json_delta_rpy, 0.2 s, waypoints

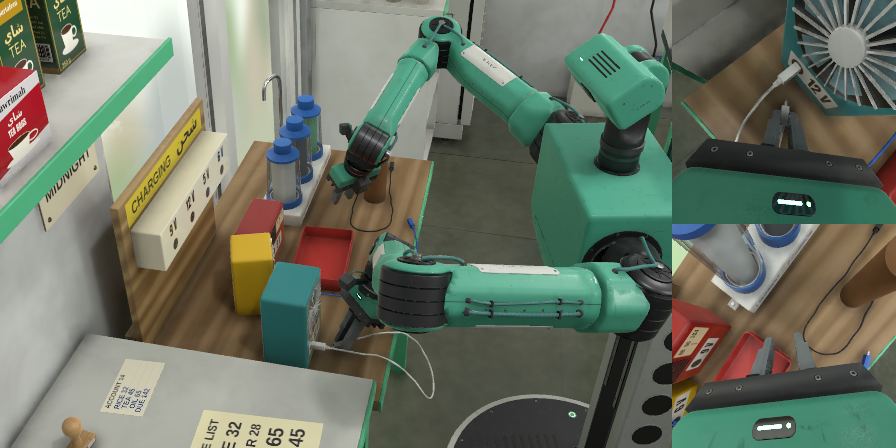R 542 -329 109, 26 -37 -89, -83 -56 -1, 29. L 546 63 24, 45 23 -86, 45 -89 0, 11. Base. Camera 586 1211 1148, -2 -81 -59, -100 2 1

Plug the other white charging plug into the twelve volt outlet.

{"right": {"position": {"x": -32.3, "y": -3.8, "z": -3.3}, "rotation": {"roll": -0.5, "pitch": 0.1, "yaw": -4.5}}, "left": {"position": {"x": -6.2, "y": -19.9, "z": 24.9}, "rotation": {"roll": 0.1, "pitch": 0.1, "yaw": 0.0}, "grip": 0.00}, "base": {"forward": 0.7, "left": 0.6, "turn_left": 0.0}}
